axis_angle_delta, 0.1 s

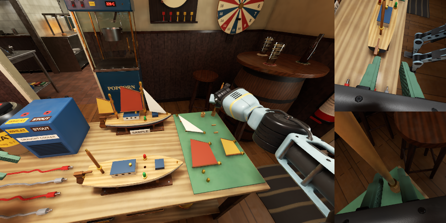R 800 -433 114, 62 -32 -71, -47 -88 -1, 27. L 395 389 272, 0 -71 -71, -100 0 0, 34. Base. Head -8 39. Camera 189 -11 585, 77 -10 -63, -13 -99 0

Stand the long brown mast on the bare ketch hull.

right position: 0.0 0.0 0.0; gripper: 2.2
head: 0.1 -0.1
